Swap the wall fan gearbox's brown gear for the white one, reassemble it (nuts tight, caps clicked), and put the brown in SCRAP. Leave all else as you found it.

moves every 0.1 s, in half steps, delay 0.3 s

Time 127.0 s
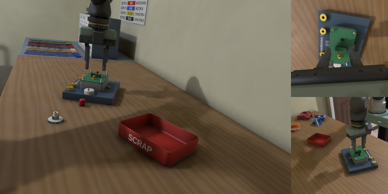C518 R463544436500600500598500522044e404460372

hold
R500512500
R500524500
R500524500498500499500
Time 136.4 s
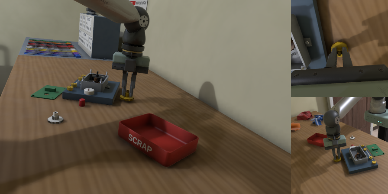C518 R492559427500600500600500499013e424481370

R500486500
R500462500
R492448506
R477452511
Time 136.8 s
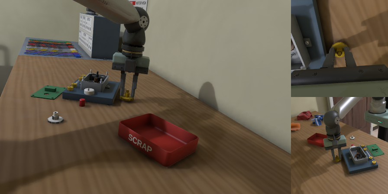C518 R492559427500600500600500499024e424481370

R455454525500500500497
R429448539
R413458548
R409484549
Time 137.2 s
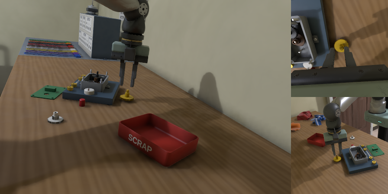C518 R490550428500600500600500499024e422476370

R424506543
R447514530
R471514516
R487508506
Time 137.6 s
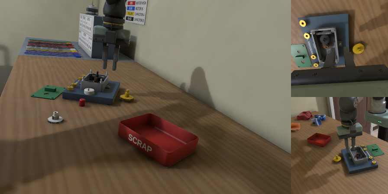C518 R472542438501600500600499499021e410467373

hold
hold
hold
R503518499
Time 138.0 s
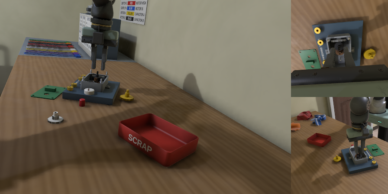C518 R464545442500600500600500499021e405467375

R501534498
R500530500
R500516500
hold
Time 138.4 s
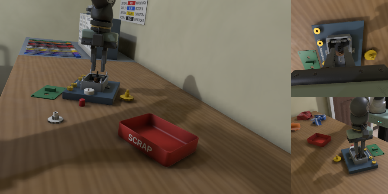C518 R464547442500600500600500499021e406467376

R500502500
R499500502500500500479
hold
hold
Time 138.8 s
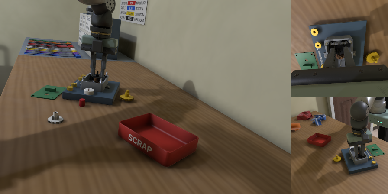C518 R464551442500600500600500499021e406469376

hold
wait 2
R500488500
R500472500
R501450498
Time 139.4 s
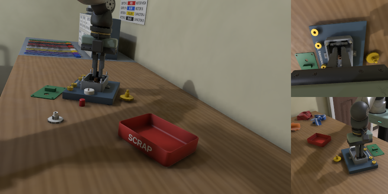C518 R464551442500600500600500499009e406469376

R498440499
R485452501
R467474503
R442486503
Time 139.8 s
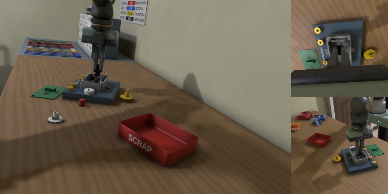C518 R464543442500600500600500499009e405467375

R420496504
R411528507
R415558507
R435562505
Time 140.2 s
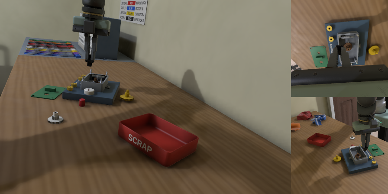C518 R454537442500600500600500499009e400460374

R457552502
R481552500
R494554500
R500538500
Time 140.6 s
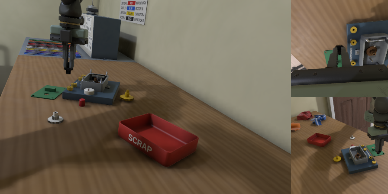C518 R438548444500600500600500499009e389455375

R500518500
R500506500
hold
hold
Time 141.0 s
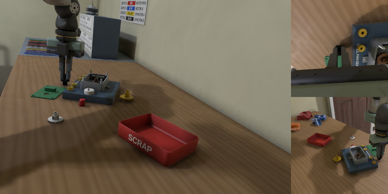C518 R436558443500600500600500499009e389459377

R500502500500500500513
hold
hold
hold
R500486500
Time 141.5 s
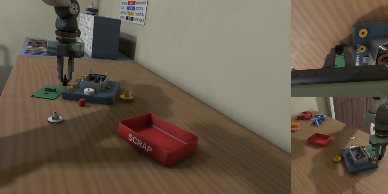C518 R436558443500600500600500499021e389459378

R500466500
R509454499
R523456493
R547456487
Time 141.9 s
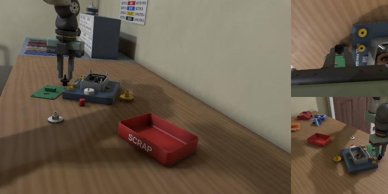C518 R436556443500600500600500499022e389459377

R570454480
R586464477
R589486474
R576504477
